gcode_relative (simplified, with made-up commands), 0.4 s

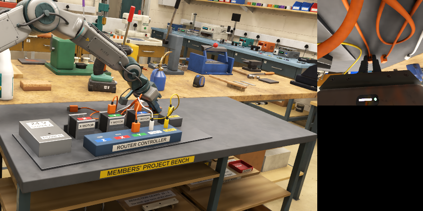R 853 144 17, 69 9 -72, -14 99 -1, 12. Base. Camera 110 -858 398, 58 77 -28, 82 -56 15

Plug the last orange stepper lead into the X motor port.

G91 G1 X-1.9 Y-0.9 Z16.7 A0.0 B0.0 C0.0 S0.5
